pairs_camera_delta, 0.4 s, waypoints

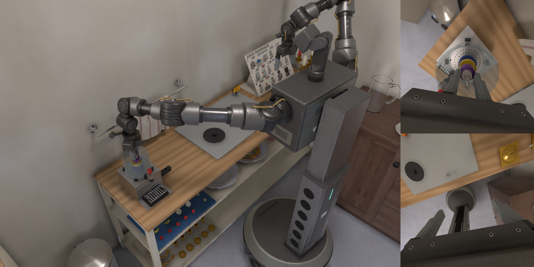R 455 -371 1778, 4 75 66, 79 -43 44, 110. L -318 104 1604, 4 75 66, 22 -65 73, 31. Base. Camera 2094, -4 -75 -66

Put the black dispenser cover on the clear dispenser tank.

R: position x=+0 y=+0 z=+0 | L: position x=+1 y=-44 z=-34 rotation rx=+0.0 ry=+0.4 rz=+0.3 | base forward=+0 left=+0 turn_left=+0.0
